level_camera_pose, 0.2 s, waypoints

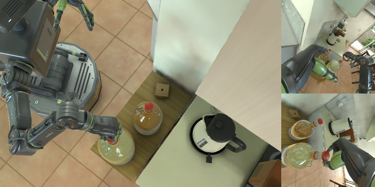R -107 1030 166, 10 91 -39, 97 1 25, 21, tips 14 22 124, 15 70 125, 7 45 63, -11 43 56, -22 42 51. L -233 856 516, 1 43 -90, -99 -10 -5, 96, tips 15 12 123, 21 -106 124, 4 -106 125, -13 -107 122, -28 -104 102. Base. Camera 1399, 0 95 31, 100 0 0
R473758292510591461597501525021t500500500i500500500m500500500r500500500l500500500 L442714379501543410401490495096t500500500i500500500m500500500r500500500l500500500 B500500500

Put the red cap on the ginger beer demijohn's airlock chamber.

R473757292509591461597501525006t501514498i502486497l501499501 L442714379501543410401491495096
